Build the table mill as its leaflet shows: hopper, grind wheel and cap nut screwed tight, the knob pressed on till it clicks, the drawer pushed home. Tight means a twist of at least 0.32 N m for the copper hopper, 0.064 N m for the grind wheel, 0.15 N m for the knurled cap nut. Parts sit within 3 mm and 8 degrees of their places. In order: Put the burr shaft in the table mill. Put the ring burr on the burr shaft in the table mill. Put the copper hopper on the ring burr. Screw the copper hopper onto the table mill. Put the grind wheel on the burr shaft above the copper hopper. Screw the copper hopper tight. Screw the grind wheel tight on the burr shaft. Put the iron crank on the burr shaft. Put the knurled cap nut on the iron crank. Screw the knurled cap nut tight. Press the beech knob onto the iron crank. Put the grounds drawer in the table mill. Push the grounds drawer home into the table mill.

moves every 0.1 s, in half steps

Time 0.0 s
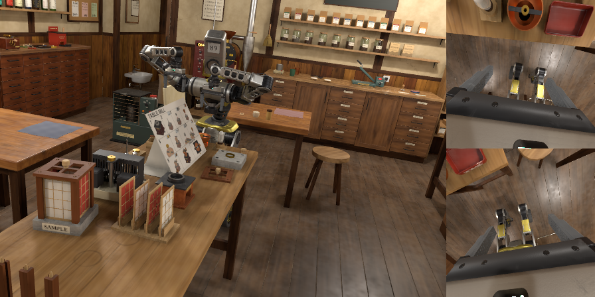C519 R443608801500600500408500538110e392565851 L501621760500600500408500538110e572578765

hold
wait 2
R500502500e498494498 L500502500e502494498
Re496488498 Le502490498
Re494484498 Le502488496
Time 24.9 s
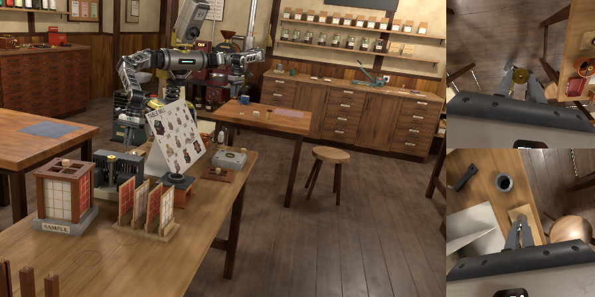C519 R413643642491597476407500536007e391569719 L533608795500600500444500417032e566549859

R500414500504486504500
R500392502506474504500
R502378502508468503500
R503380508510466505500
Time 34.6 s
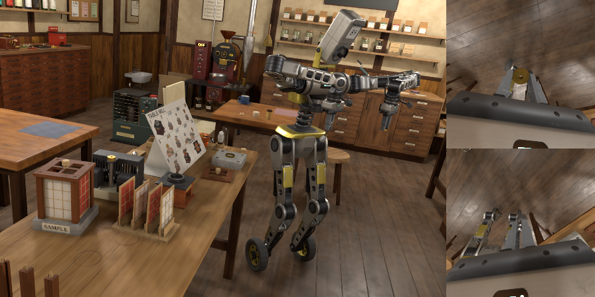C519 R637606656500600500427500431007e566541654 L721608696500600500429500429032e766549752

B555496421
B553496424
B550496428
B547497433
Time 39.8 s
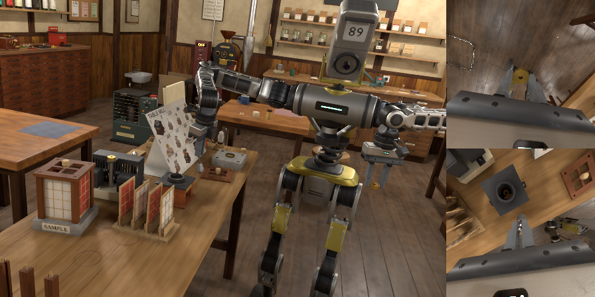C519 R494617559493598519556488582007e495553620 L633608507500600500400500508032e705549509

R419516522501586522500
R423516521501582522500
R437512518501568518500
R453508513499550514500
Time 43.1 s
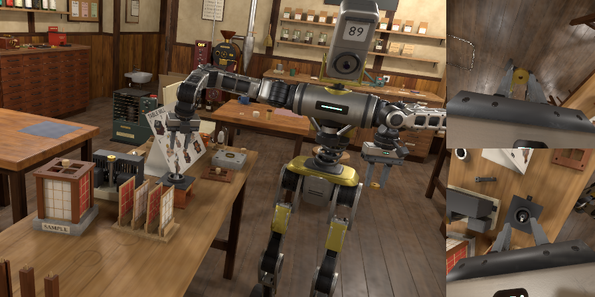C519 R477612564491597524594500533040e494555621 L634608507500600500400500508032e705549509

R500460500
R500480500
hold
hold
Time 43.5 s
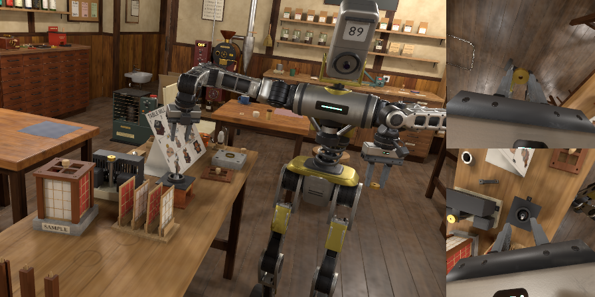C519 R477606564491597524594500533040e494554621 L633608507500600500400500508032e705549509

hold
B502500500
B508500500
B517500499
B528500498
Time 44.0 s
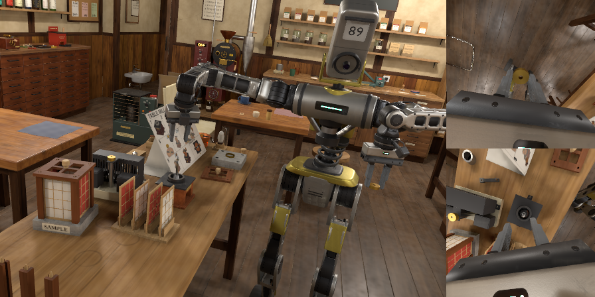C519 R476606561491597524594500533040e493554618 L632608505500600499400500508032e704549506

B537500498
B545500498
B552500497
B558500496
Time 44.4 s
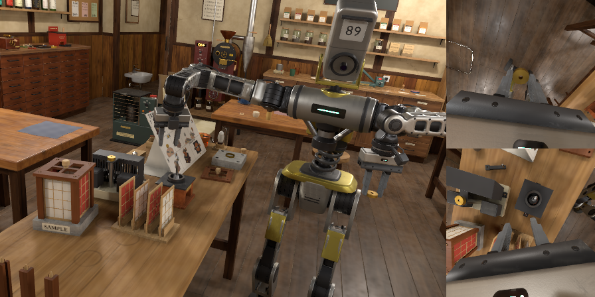C519 R468606545491597524595500533040e485554603 L624608488500600499400500509032e696549488

B563500496
B567499496
B569499496
B570500496
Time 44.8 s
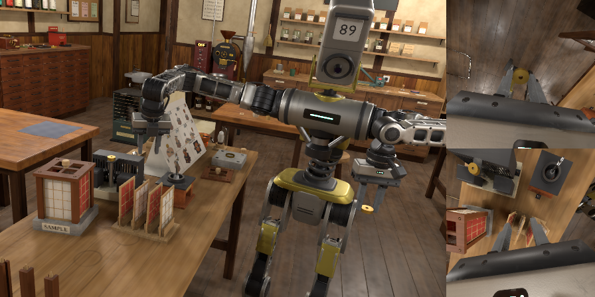C519 R457606524492597525595500532040e473554579 L612608465500600500400500510032e682549462

B569500496
B568500497
B564500497
B560500497
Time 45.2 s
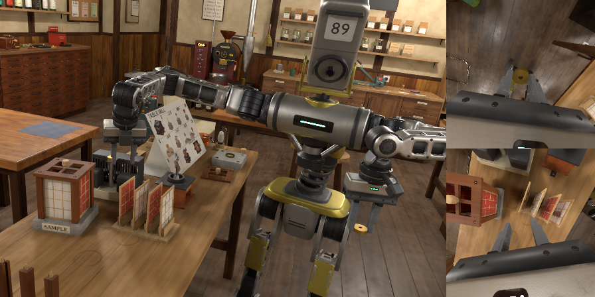C519 R442606496492597525595500530040e461554554 L596608435500600500401500511032e668549435

B554500496
B548500497
B540500498
B531500498
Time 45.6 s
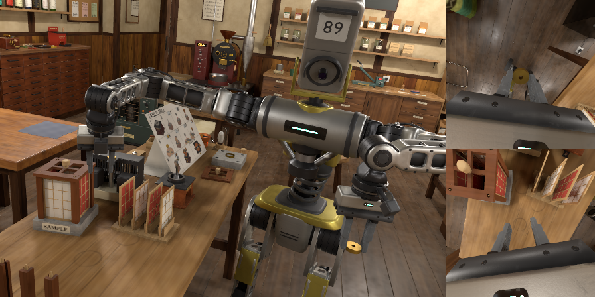C519 R432606479492597525596500530040e452554536 L586608416500600500401500512032e658549415

B522500499
B513500499
B505500497
B500500488
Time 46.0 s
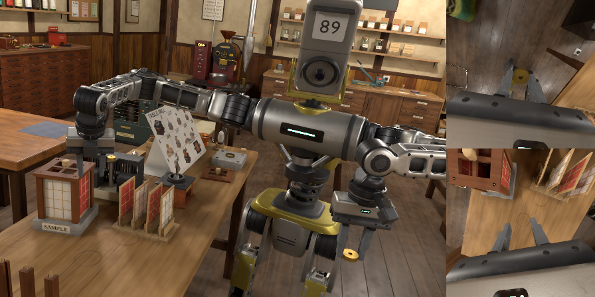C519 R429606473492597525596500529040e449554531 L583608410500600500401500512032e655549409

B499500474
R498500502 B500500458
R498502502 L496500500 B501500444
B501500435
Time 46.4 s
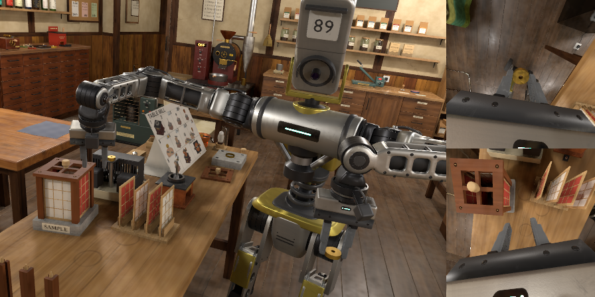C519 R426606491495597526598500518040e452554546 L571608411500600500403500524032e643549401

R500500502 B500500430
R500498502500502500500 B500500429
B500500432
R500500500 B500500439
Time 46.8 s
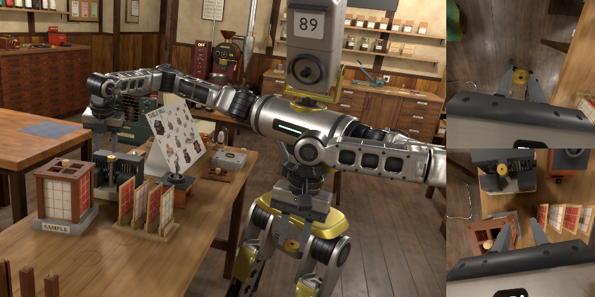C519 R426606524501597526600500496040e462554571 L551608415500600500410500543032e618549390

B500500449
B500500462
R500500498 B500500478
L502500498
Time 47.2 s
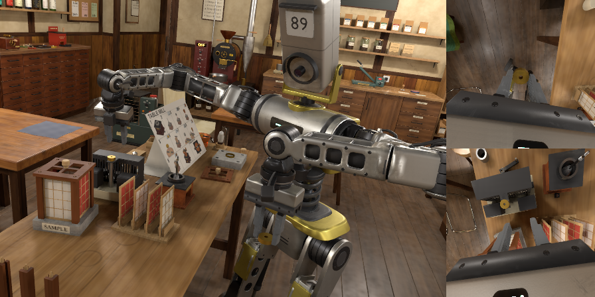C519 R428606542504597526599500484040e470554584 L540608418500600499416500554032e604549386

R500500496500498500500
hold
hold
R500500500
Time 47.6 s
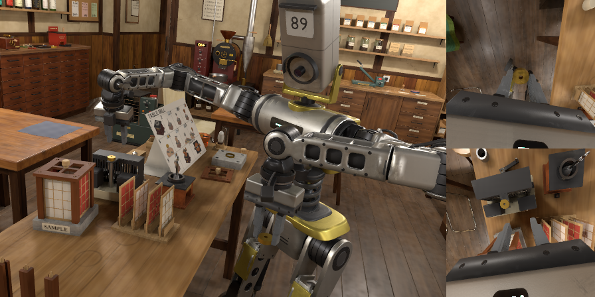C519 R428606541504597526599500485040e470554584 L540608418500600500416500554032e604549386

hold
hold
R494500526500522506526
R486500557503546514500
R476500588503568520500
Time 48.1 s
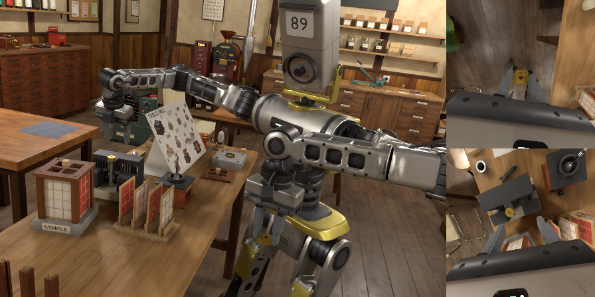C519 R426606549503596526593507464066e472555587 L540608418500600500416500554032e604549386

R471500606504584526500
R470500616504592528500
R470500618504594530500
R470506616504594530500
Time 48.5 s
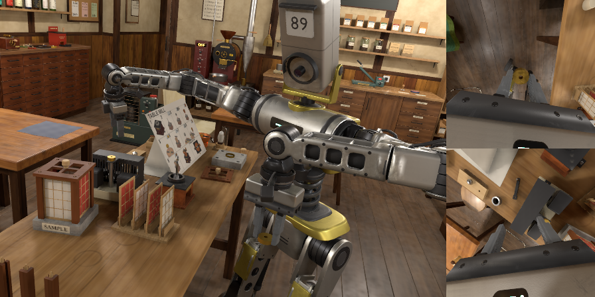C519 R421606570501596527554522419066e479560597 L540608418500600500416500554032e604549386

R470516614504594530500
R469532610504594530500
R473550606504594530500
R476570592504594532500
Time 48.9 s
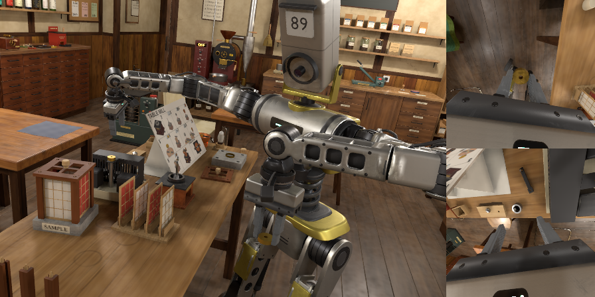C519 R414615597500596529475528407066e483564601 L540608418500600500416500554032e604549386

R479588578502592532500
R482602561502592534500
R485608549502592534500
R487610539500590534500
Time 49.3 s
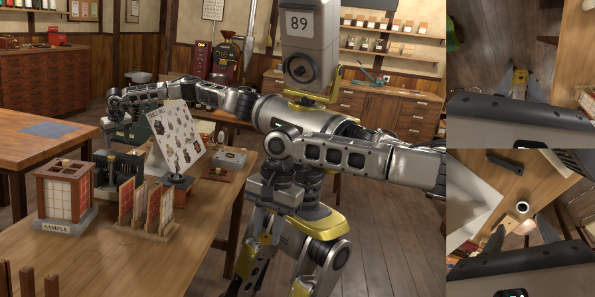C519 R411633609498595531422518440066e482566600 L540608418500600500416500554032e604549386

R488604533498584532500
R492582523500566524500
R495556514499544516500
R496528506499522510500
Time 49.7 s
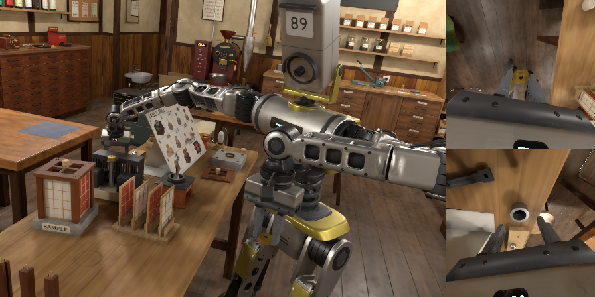C519 R409652614497595532401501487066e477569594 L540608418500600500416500554032e604549386

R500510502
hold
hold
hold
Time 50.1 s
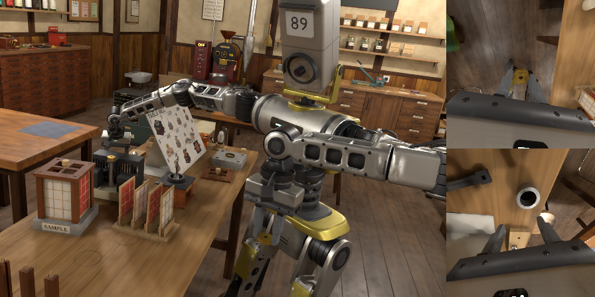C519 R409652614496595532401500488066e476569594 L540608418500600500416500554032e604549386

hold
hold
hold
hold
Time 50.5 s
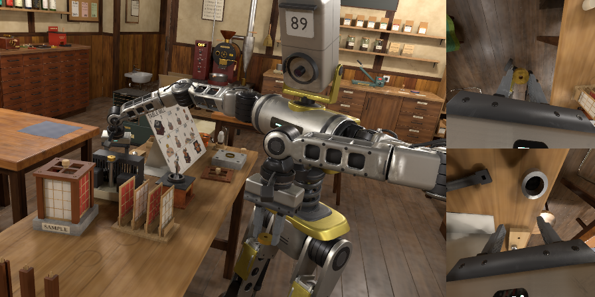C519 R409652614496595532401500488066e476569594 L540608418500600500416500554032e604549386

R491502487496464498500
R482502471492428495500
R480502465492412497500
R480502465494410498500
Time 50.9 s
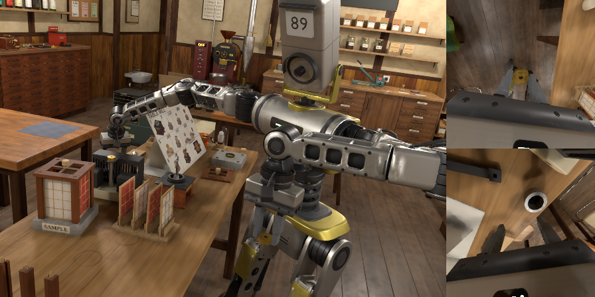C519 R406653609485596522419500442066e479569597 L540608418500600500416500554032e604549386

R480502465498410502500
R480504465500410504500
R482502465503412508500
R484500469505420510500
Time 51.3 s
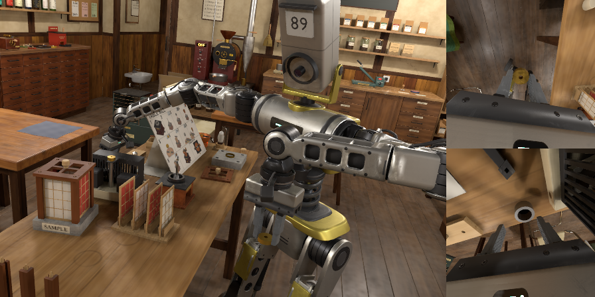C519 R402653602472596510464499407066e482568600 L540608418500600500416500554032e604549386

R489500481504450506500
hold
hold
hold
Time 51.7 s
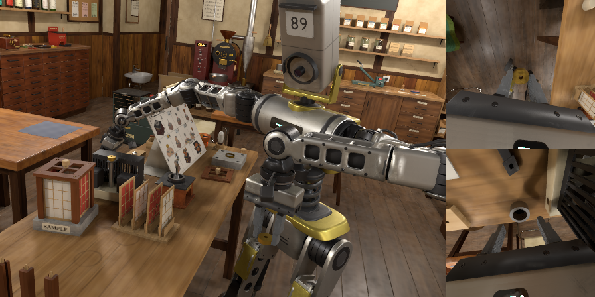C519 R400653600468595505485500401066e482568600 L540608418500600500416500554032e604549386

R502518500498500500500
R502536500
R500538500
R500528500
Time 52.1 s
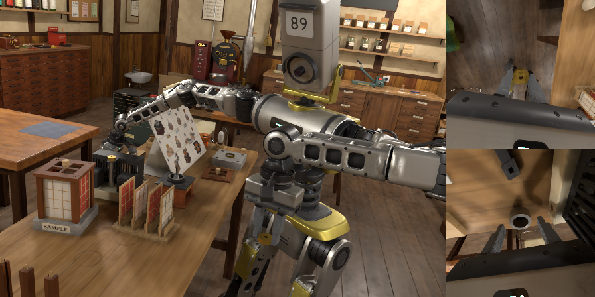C519 R401659600468595504485500401066e480570598 L540608418500600500416500554032e604549386

R500516500
hold
hold
R500500502500500500460
R500500500500500500460
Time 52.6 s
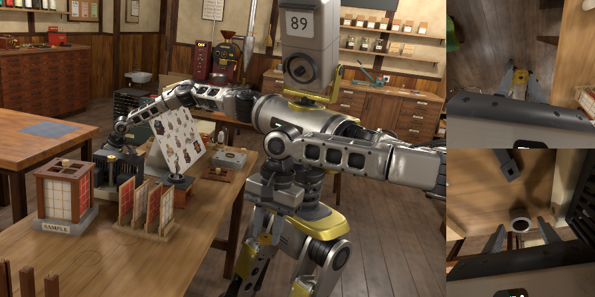C519 R401661600468595504485500401066e479570597 L540608418500600500416500554032e604549386

R500500500500500500460
hold
hold
hold
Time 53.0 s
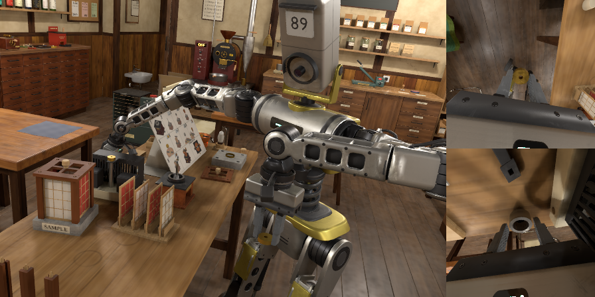C519 R401661600468595504485499401044e479570597 L540608418500600500416500554032e604549386

R500500500502500500460
R500500500500500500490
R500500500500500500490
R500500500500500500490
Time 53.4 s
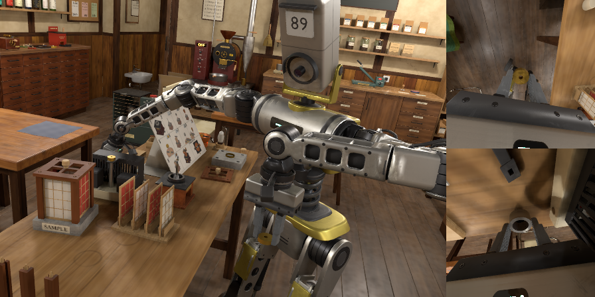C519 R401661600468595504485500401044e479570597 L540608418500600500416500554032e604549386

hold
hold
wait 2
R500474500
R500446500
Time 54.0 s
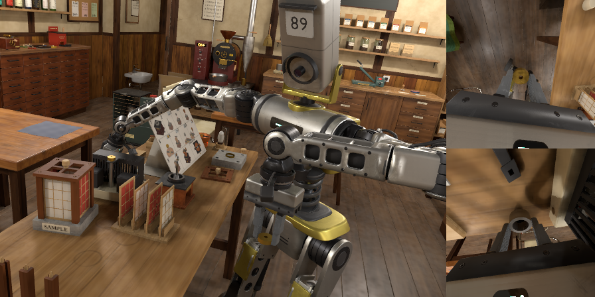C519 R401659600468595505485500401044e480570598 L540608418500600500416500554032e604549386

R500412500500498500500
R500390500500494500500
R500376500500484498500
R502372496500474496500
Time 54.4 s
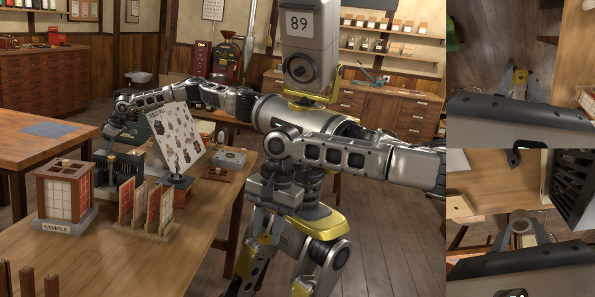C519 R401641600468595504489500401044e487566605 L540608418500600500416500554032e604549386

R505374486500468496500e517500513
R512384469500466496500e511502507
R526414434500466498500e511504507
R539448399500466498500e511502507
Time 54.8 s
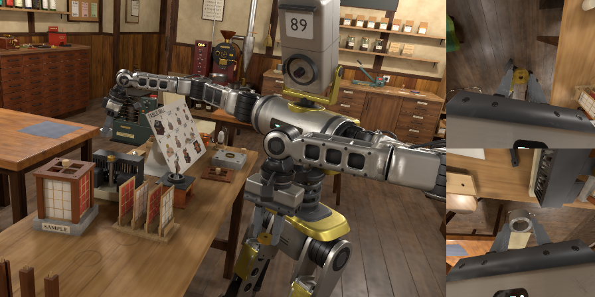C519 R404614593471595496514500401044e491567607 L540608418500600499416500554032e604549386

R548476380500466498500e506502506 Le500500498
R550488376500466498500
R550496374498466498500
R552502374498466498500
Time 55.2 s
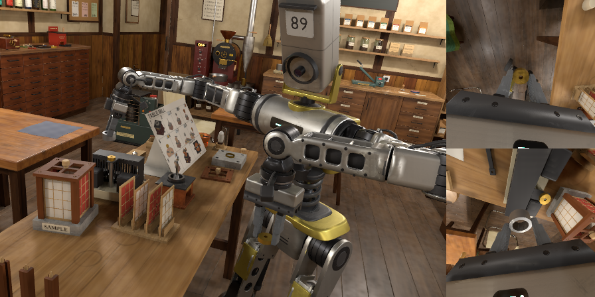C519 R414610568473596489538500407044e491566608 L540608418500600500416500554032e604549386

R551502372498466500500
R552500374498466500500
R552500374498466500500
R550500376496466500500
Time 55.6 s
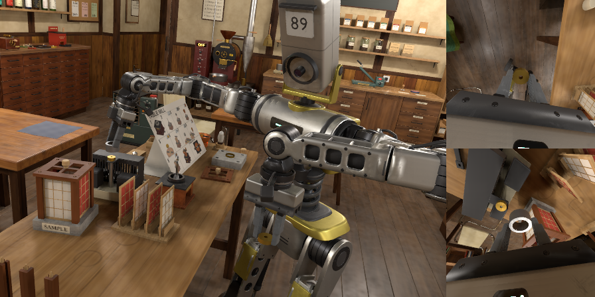C519 R424610541476595482559500420044e486565604 L540608418500600500416500554032e604549386

R548500384496468502500
R543498397496472502500
R533498424498480502500e472486468 Le500500500
R521500450498486502500
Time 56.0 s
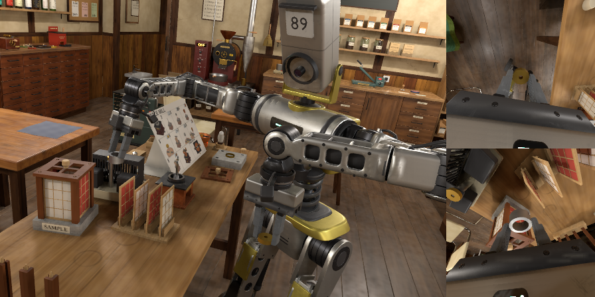C519 R433610519479595476574500433044e478563596 L540608418500600500416500554032e604549386

R510498475
hold
hold
hold
B500500504
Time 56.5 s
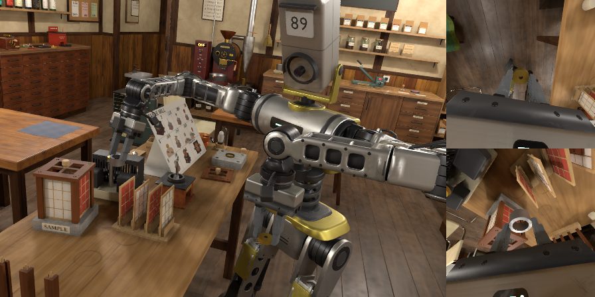C519 R435610516479594475576500435044e477562595 L540608418500600500416500554032e604549386

B500500513
B500500527
R500498498 B500500541
R500498496502498500500 L502500498 B500500554
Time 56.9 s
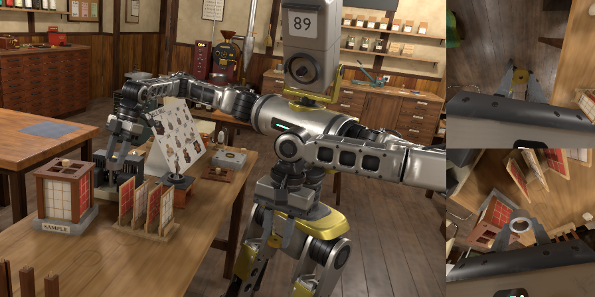C519 R434610506481594473581500441044e471562587 L547608416500600499412500547032e613549388

B500500563
L502500500 B500500570
B500500574
B500500575
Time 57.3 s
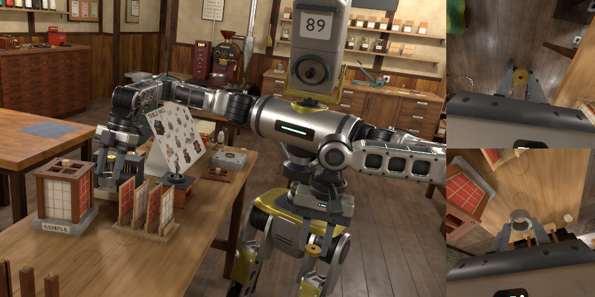C519 R438610477487595471591500459044e458562564 L567608411500600500404500529032e637549398

B500500572
B500500566
R500500500498500500500 B500500558
B500500548
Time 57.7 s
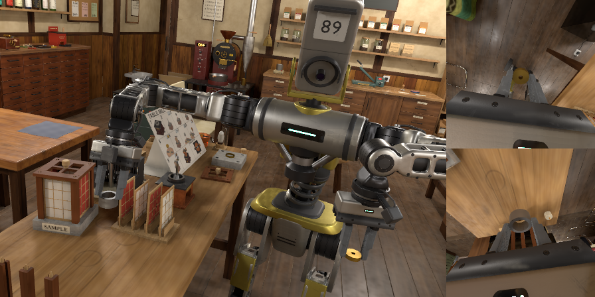C519 R448610449493595468598500478044e449562539 L587608411500600500400500509032e659549412

B500500536
R500498502 B500500522
B499500508
R498498504 L498500500 B492500500
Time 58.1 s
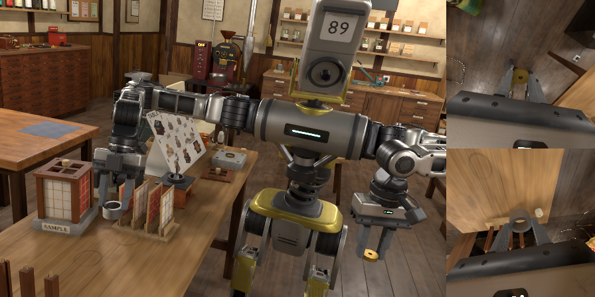C519 R453610440495595468599500486044e448562530 L594608412500600500400500502032e666549418

B480500499
L500498504 B467500500
B456500500
B448500499
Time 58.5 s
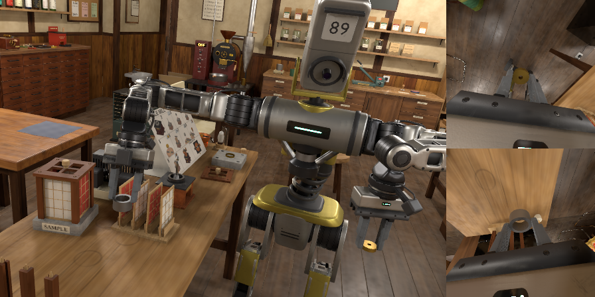C519 R457610452495595468599500485044e452562542 L598608424500600500400500502032e670549430

B441500499
B436500499
B434500499
B436500499
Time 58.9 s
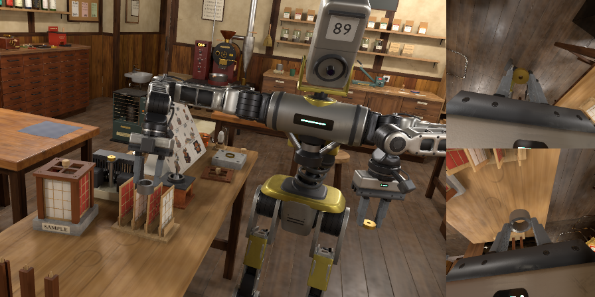C519 R466610478495594468599500485044e462562567 L607608449500600500400500502032e679549454

B439500500
B445500500
B452500499
B462500499
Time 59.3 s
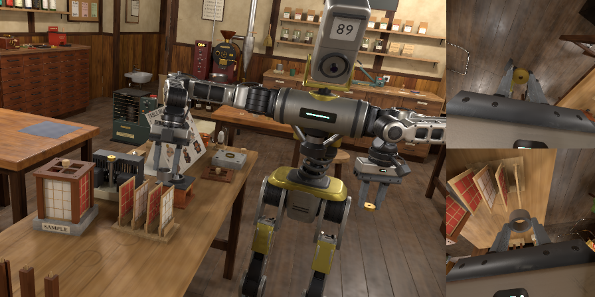C519 R475610501495594467599500485044e471562590 L616608471500600499400500502032e688549477

B474500500
B486500500
B496500498
B501500492
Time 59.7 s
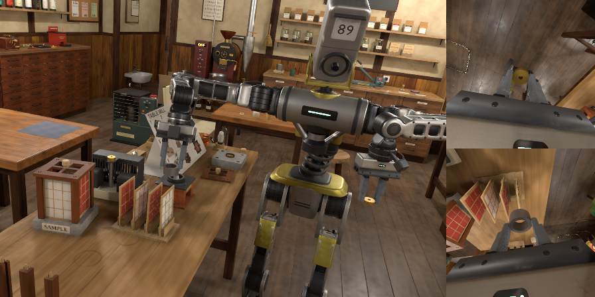C519 R478610508495594467599500485044e473562598 L618608478500600499400500503032e690549483

B501500484
B500500475
R498498502500502500500 B499500466
R498500502 L498500500 B499500458
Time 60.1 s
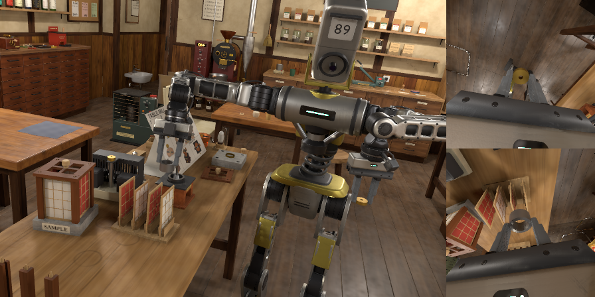C519 R474610514493594468598500479044e475562606 L613608477500600500400500508032e683549477

B499500451
B500500444
R500498502 B500500437
B500500432
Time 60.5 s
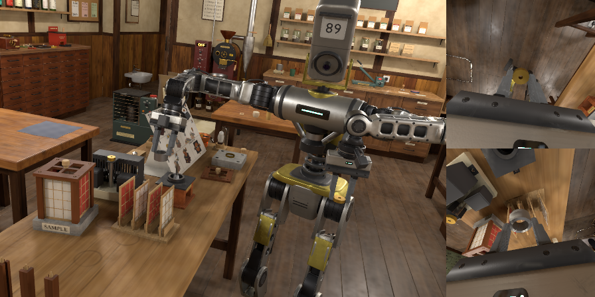C519 R466610535488595470593500464044e482562627 L597608477500600500403500523032e666549465

B500500427
L500498500 B500500423
B500500420
R500500502 B500500419
